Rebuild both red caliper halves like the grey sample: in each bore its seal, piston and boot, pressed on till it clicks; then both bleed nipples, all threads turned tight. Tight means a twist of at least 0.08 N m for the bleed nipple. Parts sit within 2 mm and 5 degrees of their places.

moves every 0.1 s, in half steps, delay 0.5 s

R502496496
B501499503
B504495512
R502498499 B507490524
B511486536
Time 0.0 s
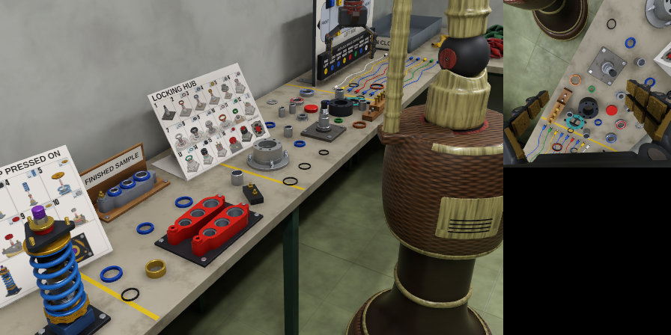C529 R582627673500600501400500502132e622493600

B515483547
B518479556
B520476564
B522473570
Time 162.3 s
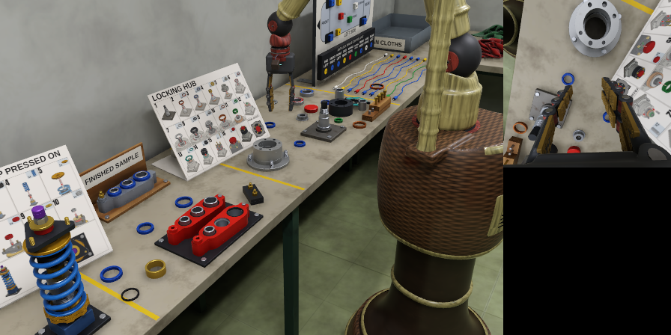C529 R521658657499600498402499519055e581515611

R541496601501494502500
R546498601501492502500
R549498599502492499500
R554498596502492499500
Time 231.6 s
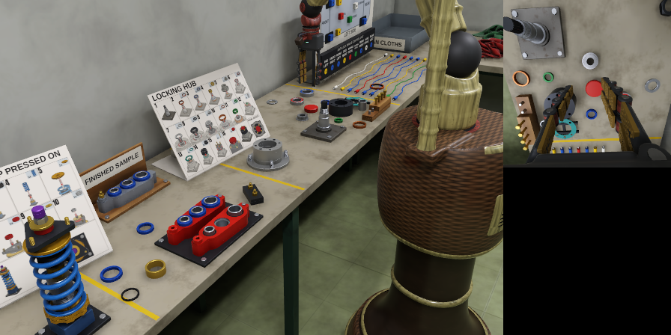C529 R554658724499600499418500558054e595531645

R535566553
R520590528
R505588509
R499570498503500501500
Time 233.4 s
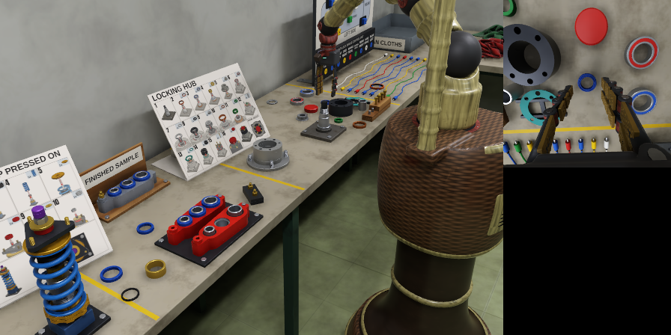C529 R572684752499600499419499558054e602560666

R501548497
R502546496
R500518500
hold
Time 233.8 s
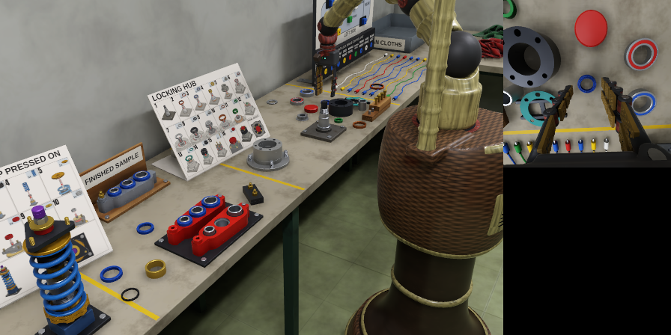C529 R572684752499600499418499558054e602560666

hold
hold
R501498497500500500480
hold
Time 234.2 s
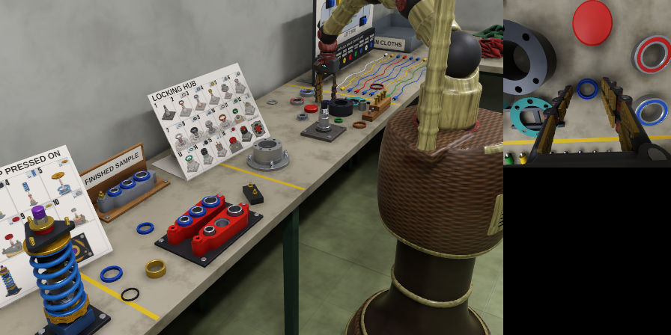C529 R572692752499600499419500558054e601566668

hold
R499494498
hold
hold
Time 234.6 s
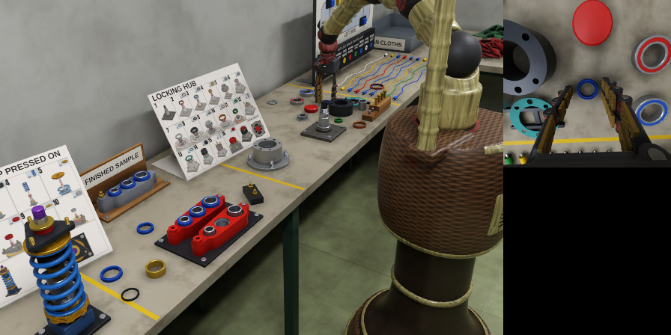C529 R572692752499600499419499558054e601566668

Re496504509
hold
R501496497500500500492
hold
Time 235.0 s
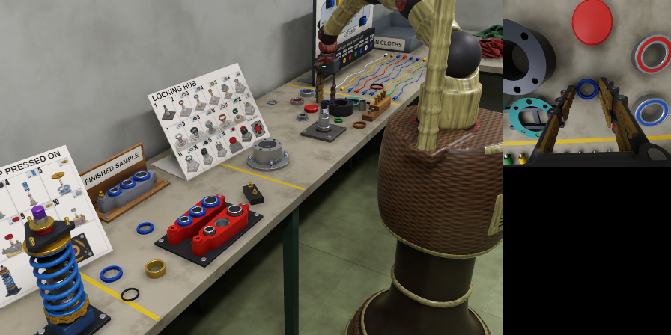C529 R572692752499600499419499558041e601566668

hold
R500484496502500499504
R500470496
R501452497
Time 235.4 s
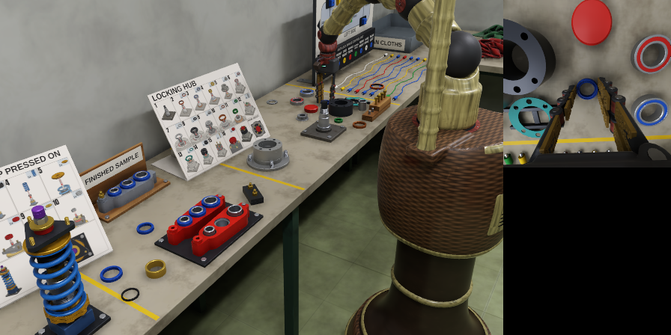C529 R572692752499600499419499558040e601565668

R501444497
R501458497
hold
hold
hold
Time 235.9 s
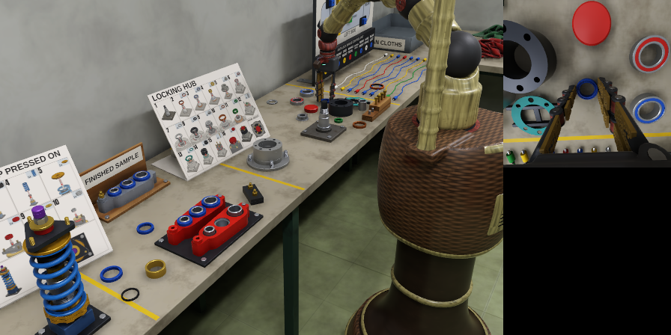C529 R572688752499600500418499558040e601561667

hold
hold
R500464496
R500434496
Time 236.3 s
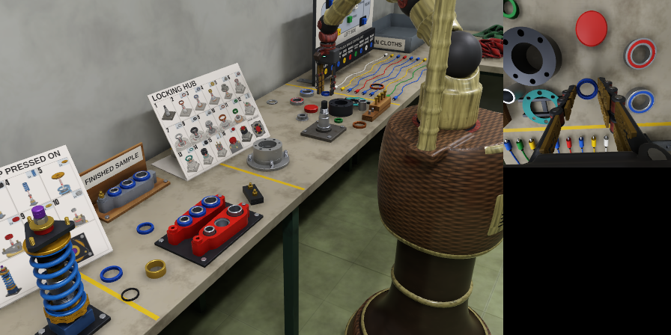C529 R572682752499600500419500558040e602558666

R495406491
R491402477498500501500
R473412456
R460438431
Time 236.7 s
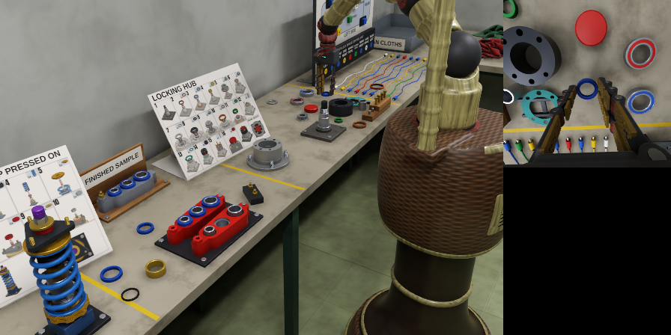C529 R572682752499600500419500558040e602557666

R449466414
R443484408
R444494405
R445496407
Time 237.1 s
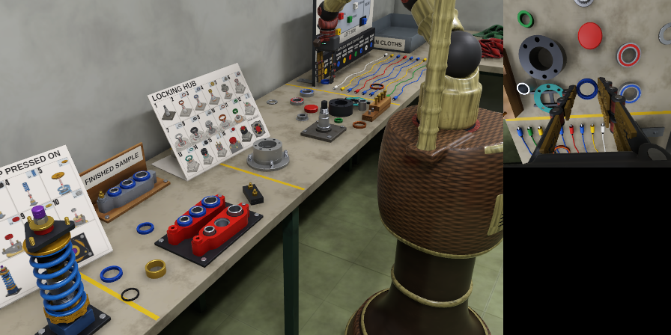C529 R570663749498600500419499558040e602543659

R447496406
R447496406
R448496405
R448496405
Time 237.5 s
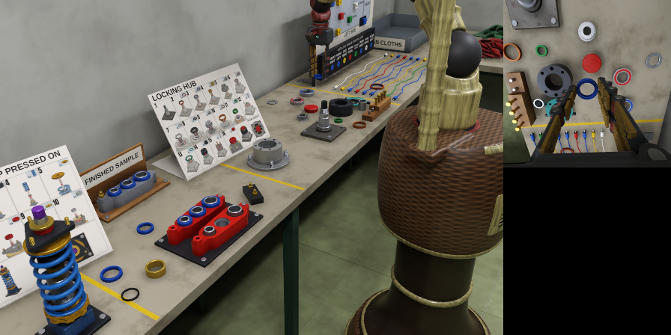C529 R559657731499600500418499558040e597531647

R452496403
R453498402
R456496402
R458496401
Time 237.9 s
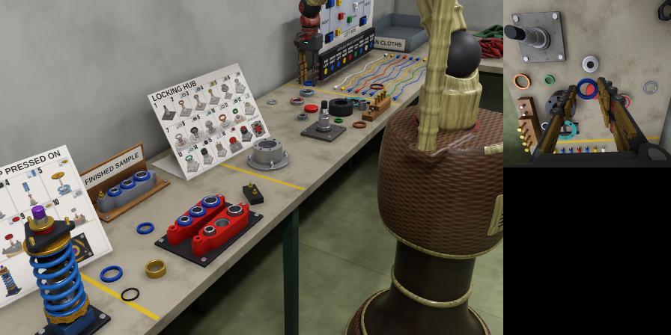C529 R547657711499600500419499558040e591524637

R461496402
R462498401
R464498400
R464496400
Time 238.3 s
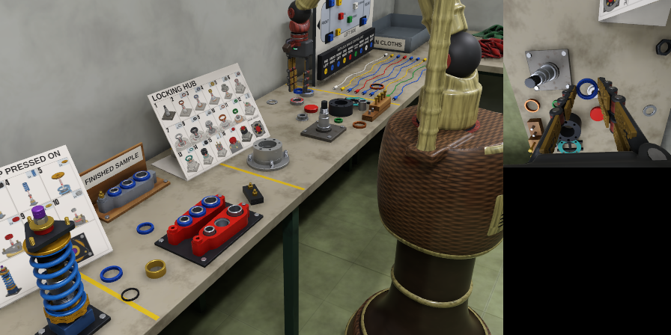C529 R536657690499600500419499558040e586519625

R465496402
R467498401
R467496401
R466496399
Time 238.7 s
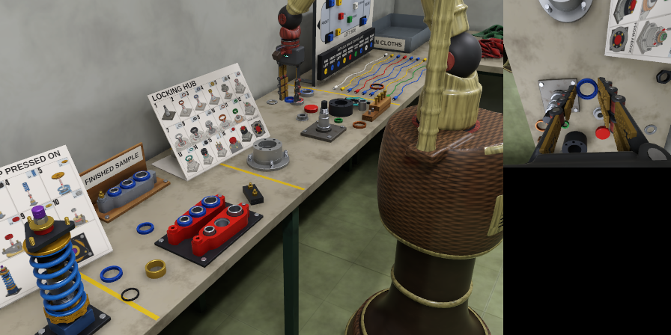C529 R526657668499600500419499558040e583515614

R464496400
R464496400
R465496402
R467496401
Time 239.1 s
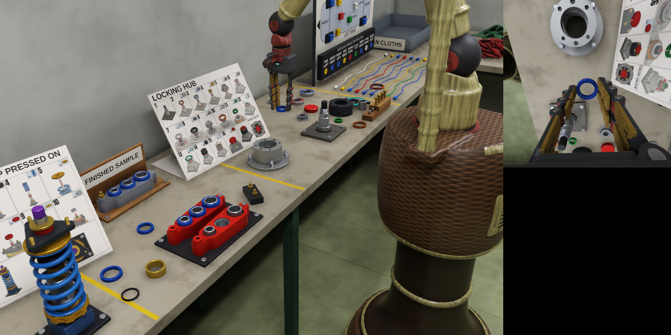C529 R518657646499600500419499558040e579512603

R466496399
R466496399
R464498400
R464498400
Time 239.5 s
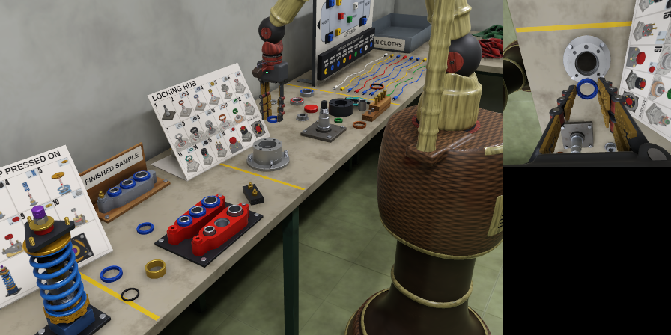C529 R509657624499600500418499558040e576511593

R464496400
R465496402
R465496402
R464496400
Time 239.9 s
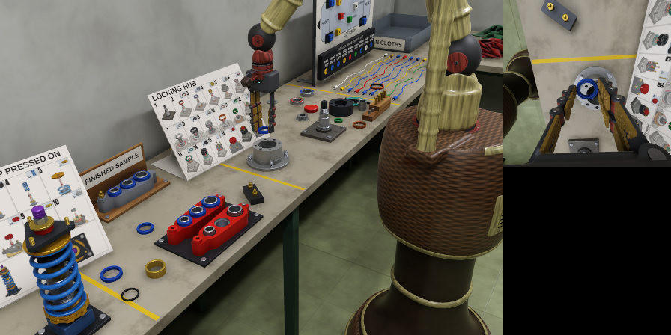C529 R501657602499600500418499558040e572511583

R464496400
R464496400
R464496400
R464496400
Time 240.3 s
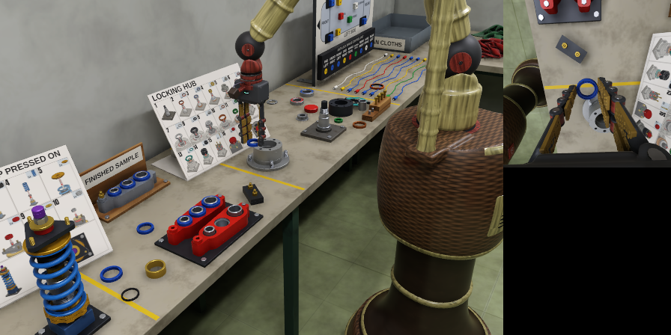C529 R493657580499600500418499558040e567513572

R464496400
R464496400
R464496400
R464496400
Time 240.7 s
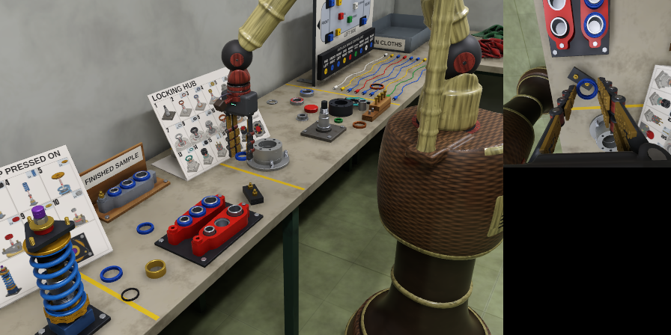C529 R485657557499600500418499558040e563517562

R467500401
R468506402
R470528413
R475554429
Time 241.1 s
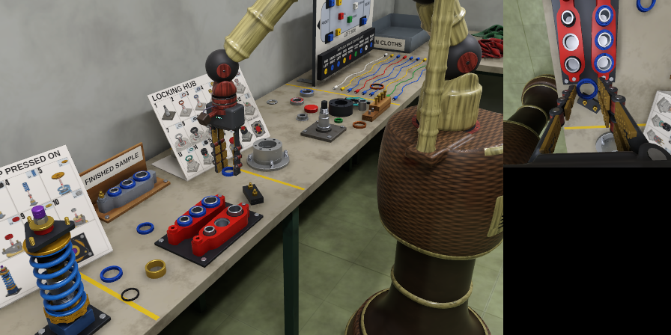C529 R476657535499600500419499558040e557522551

R485568457497500502500
R494562483
R503540498
R504518502
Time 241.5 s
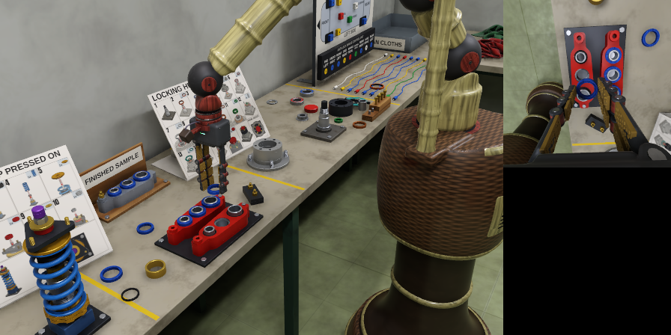C529 R468659513499600500418499558040e551531540

R503504501
hold
hold
R503496501
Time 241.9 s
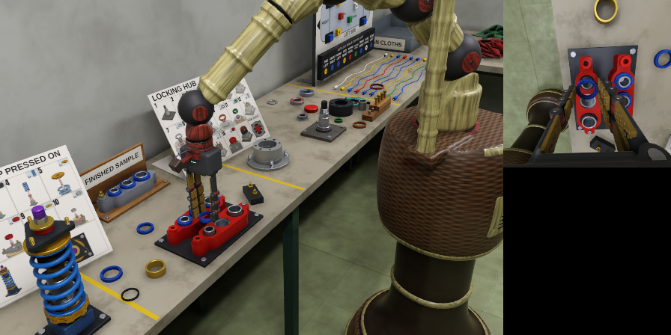C529 R465673505499600498419500558040e546541536

hold
hold
R504496502
R507496503
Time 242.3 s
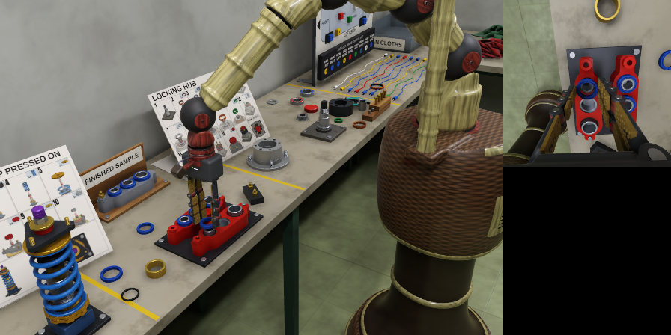C529 R465675505498600498419499558040e546542536

R507496503
hold
hold
R503496501
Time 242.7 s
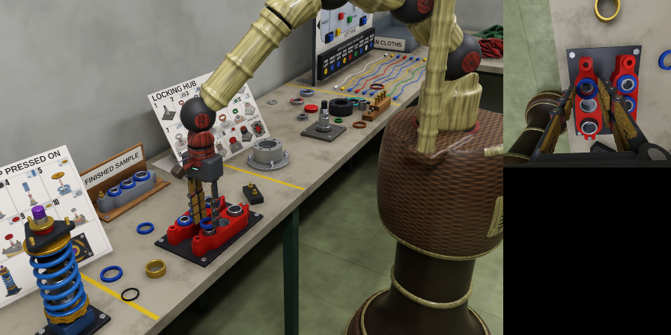C529 R465675505498600498419499558040e546541536

R503498501
R503506501
R504516500
R503516501
R503510501501500502500
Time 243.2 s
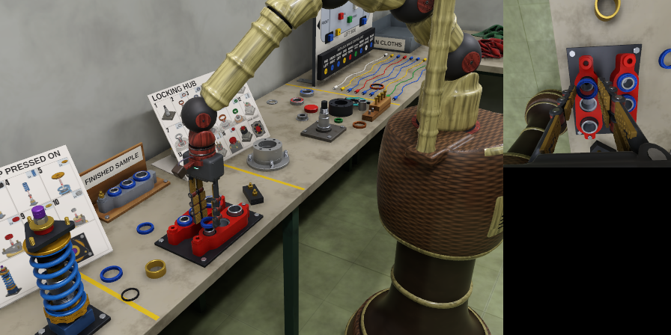C529 R465675506498600498419499558040e546541536

R503504501
R502502499
R502500499
R503502498
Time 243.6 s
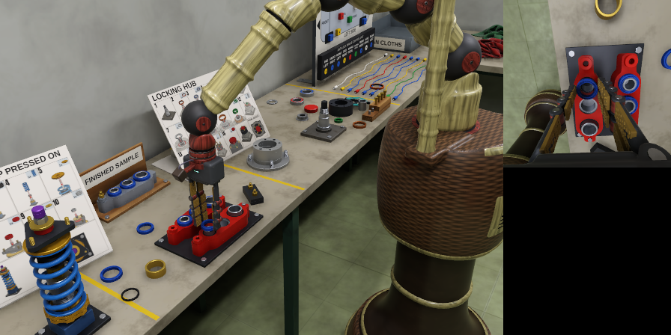C529 R465678506498600498419500558040e545543536

R504502500
R506502501
R504500500
R503500501
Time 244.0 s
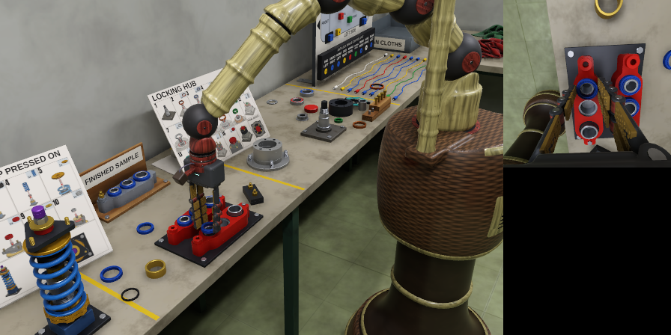C529 R465679506498600499418499558040e545544536

R503500501
Re482510494
hold
hold
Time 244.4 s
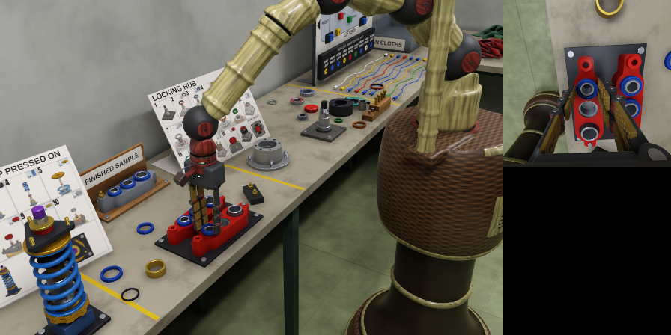C529 R465680506497600499419499558040e545544536

R503496501500500500510
R503496501500500500507
hold
hold
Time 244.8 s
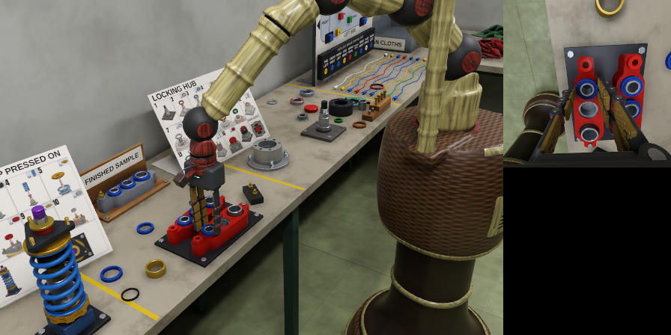C529 R465681506498600499419499558040e544544535

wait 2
R504494500
R504488500502500499500
R503480501503500498500
R502482499
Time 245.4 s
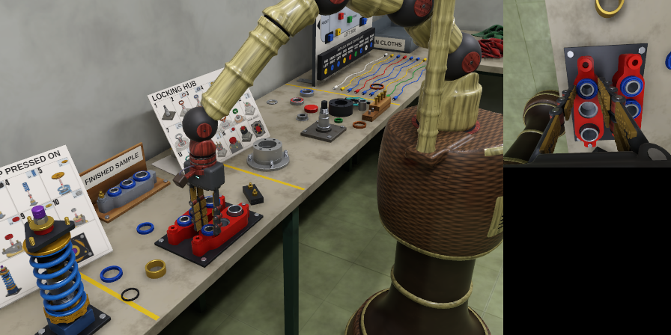C529 R465681506498600499419499558045e544544535

hold
hold
R503496501500500500483
hold
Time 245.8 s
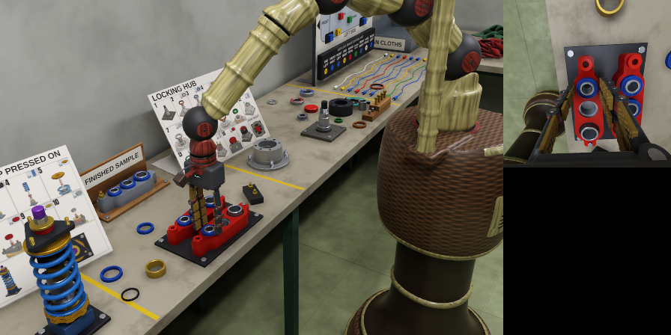C529 R466679506498600499419499558047e544543535

hold
hold
hold
hold
hold
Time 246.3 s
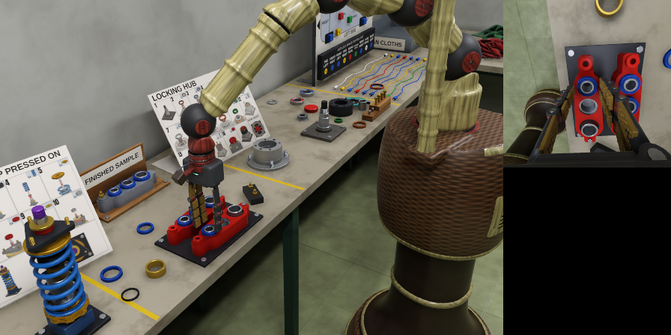C529 R465678506499600500419499558047e544543535

hold
hold
R502500499
R502506499
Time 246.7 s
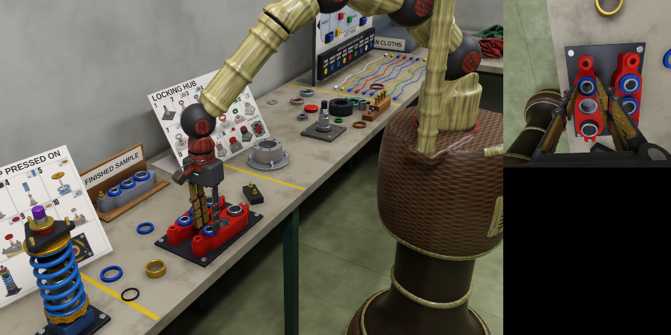C529 R465678506499600500419499558030e544543535

R503510501
R503510501
R504514500
R504522500
R504528500
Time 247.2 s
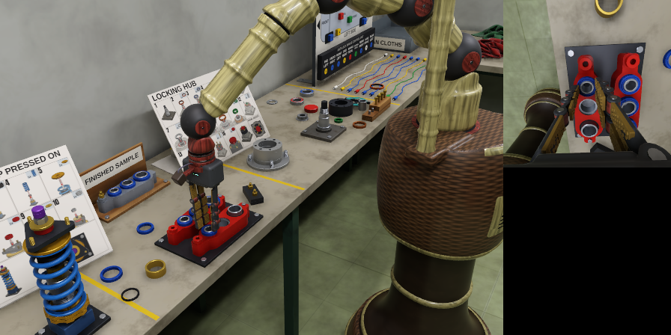C529 R465679506499600500419499558030e544544535

R504534500
hold
R503528501500500500503
R503512501
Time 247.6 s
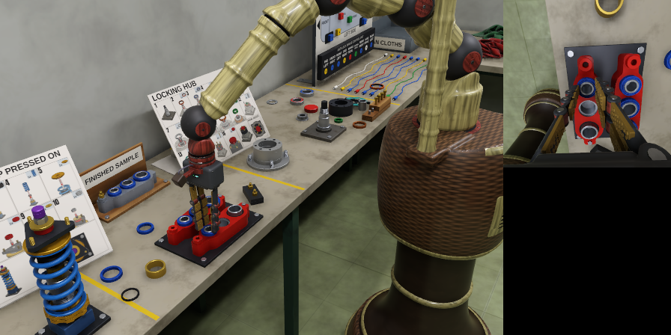C529 R465679506499600500419499558030e544545535

R504490500500500500517
R504468500
R506452501
R507456503
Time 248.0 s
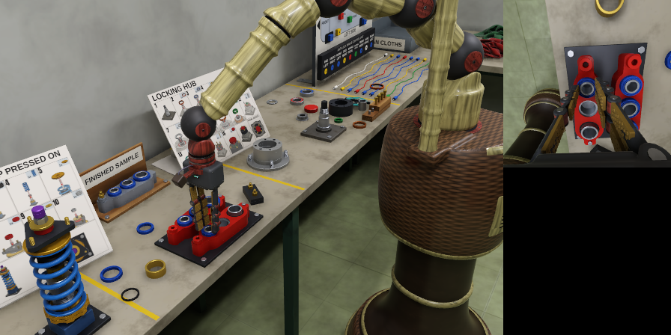C529 R465680506499600500419499558031e543546535

hold
hold
hold
hold
